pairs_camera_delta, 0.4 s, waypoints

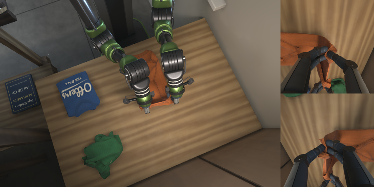R 19 53 846, 4 32 94, -31 -90 32, 1, tips 0 -13 146, 12 4 146, -12 5 146. L 149 14 853, 4 32 95, 31 90 -32, 0, tips 0 7 145, 12 -7 147, -12 -7 146. Base. Camera 973, 0 -19 -98

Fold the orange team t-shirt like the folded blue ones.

R: position x=-12 y=-41 z=-12 rotation rx=-1.8 ry=+0.6 rz=-0.2 grip=-1 thumb thumb_x=+0 thumb_y=+24 thumb_z=-13 index index_x=+0 index_y=-18 index_z=-9 middle middle_x=+0 middle_y=-18 middle_z=-9 | L: position x=-14 y=-41 z=-12 rotation rx=-1.7 ry=+0.7 rz=-0.1 thumb thumb_x=+0 thumb_y=-24 thumb_z=-13 index index_x=+0 index_y=+18 index_z=-9 middle middle_x=+0 middle_y=+16 middle_z=-8 | base forward=+0 left=+0 turn_left=+0.0
